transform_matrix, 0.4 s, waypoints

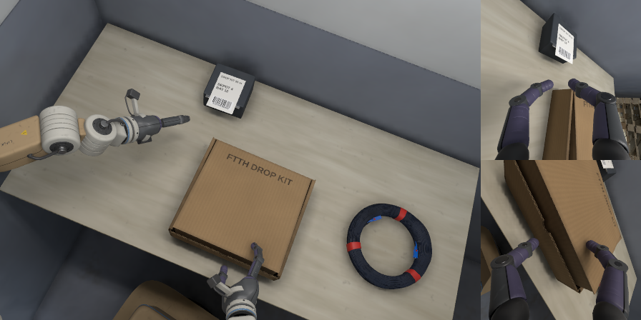R 384 -25 909, 62 36 -69, 78 -33 53, 78, tips 0 -45 146, 0 50 147. L 588 281 948, 74 -32 -59, 26 -68 69, 24, tips 0 20 146, 0 -20 146. Base. Camera 253 -13 1864, 34 11 -93, 53 -85 9
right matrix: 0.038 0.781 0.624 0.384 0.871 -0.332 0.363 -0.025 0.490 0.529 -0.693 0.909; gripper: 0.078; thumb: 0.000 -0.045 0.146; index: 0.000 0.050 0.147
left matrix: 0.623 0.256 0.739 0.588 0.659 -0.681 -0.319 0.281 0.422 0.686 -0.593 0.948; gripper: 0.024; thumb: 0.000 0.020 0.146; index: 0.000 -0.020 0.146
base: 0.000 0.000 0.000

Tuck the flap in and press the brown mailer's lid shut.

right matrix: 0.042 0.782 0.622 0.380 0.871 -0.333 0.360 -0.025 0.489 0.527 -0.695 0.877; gripper: 0.084; thumb: 0.000 -0.050 0.146
left matrix: 0.563 0.402 0.723 0.649 0.805 -0.464 -0.369 0.300 0.187 0.789 -0.585 0.938; thumb: 0.000 0.019 0.146
